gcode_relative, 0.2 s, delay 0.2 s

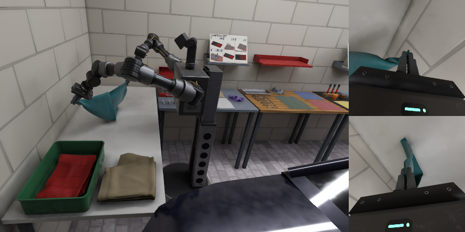R 501 -305 1052, 43 -1 -90, -88 24 -41, 3. L 776 154 1085, 65 -8 -76, 73 32 60, 4. Base. Camera 346 1347 1626, -14 -87 -46, -99 12 7

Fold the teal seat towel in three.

T1 G91 G1 X-14.0 Y16.3 Z-22.7 A0.3 B0.7 C-0.8 S0.3
T2 G91 G1 X0.3 Y6.0 Z-13.9 A0.4 B0.8 C0.1 S3.1
